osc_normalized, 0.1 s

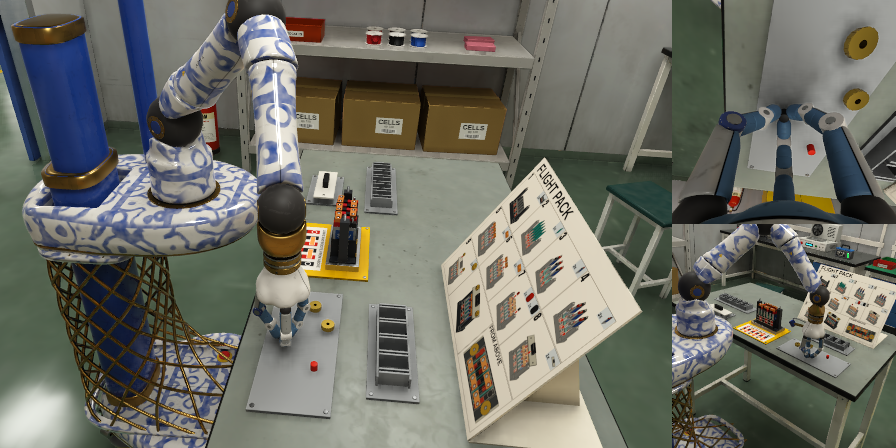R 336 -354 20, 0 0 -100, 96 -28 0, 8, tips 0 -12 146, 10 6 147, -10 6 147. Base. Camera 439 -1007 658, -3 85 -53, 100 6 4

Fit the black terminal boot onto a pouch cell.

[0.000, -0.001, 0.040, 0.000, 0.000, 0.000, 1.00, 0.000, 0.000, 0.000, 0.000, 0.000, 0.000, 0.000, 0.000, 0.000, 0.000, 0.000, 0.000]
